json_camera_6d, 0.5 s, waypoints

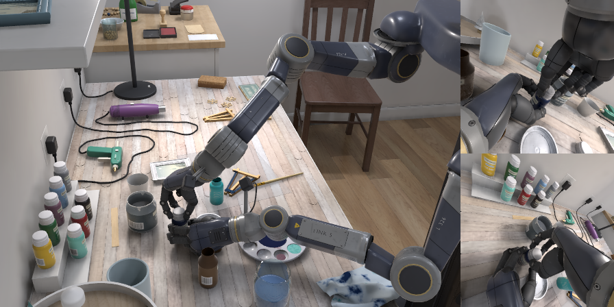R -118 139 1084, -2 85 53, -88 -26 40, 19, tips 16 30 123, 30 64 125, 1 63 124, -10 43 56, -22 42 51. L -119 176 1106, -67 1 75, 71 -28 64, 28, tips 16 -26 124, 24 -69 126, 6 -70 125, -10 -43 56, -22 -42 51. Camera 768, 2 -85 -53
{"right": {"position": [-0.118, 0.139, 1.084], "rotation": [-0.479, 0.456, -0.750, -0.878, -0.264, 0.400], "gripper": 0.019, "thumb": [0.016, 0.030, 0.123], "index": [0.030, 0.064, 0.125], "middle": [0.001, 0.063, 0.124], "ring": [-0.010, 0.043, 0.056], "little": [-0.022, 0.042, 0.051]}, "left": {"position": [-0.119, 0.176, 1.106], "rotation": [-0.218, -0.959, -0.182, 0.713, -0.284, 0.641], "gripper": 0.028, "thumb": [0.016, -0.026, 0.124], "index": [0.024, -0.069, 0.126], "middle": [0.006, -0.070, 0.125], "ring": [-0.010, -0.043, 0.056], "little": [-0.022, -0.042, 0.051]}}

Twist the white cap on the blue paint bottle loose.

{"right": {"position": [-0.120, 0.137, 1.084], "rotation": [-0.482, 0.454, -0.749, -0.876, -0.271, 0.399], "gripper": 0.041, "thumb": [0.015, 0.017, 0.123], "index": [0.028, 0.076, 0.125], "middle": [0.002, 0.074, 0.124], "ring": [-0.010, 0.041, 0.060], "little": [-0.021, 0.040, 0.054]}, "left": {"position": [-0.118, 0.177, 1.104], "rotation": [-0.216, -0.959, -0.185, 0.711, -0.284, 0.643], "gripper": 0.013, "thumb": [0.018, -0.060, 0.111], "index": [0.021, -0.048, 0.118], "middle": [0.006, -0.054, 0.120], "ring": [-0.010, -0.042, 0.056], "little": [-0.022, -0.041, 0.051]}}
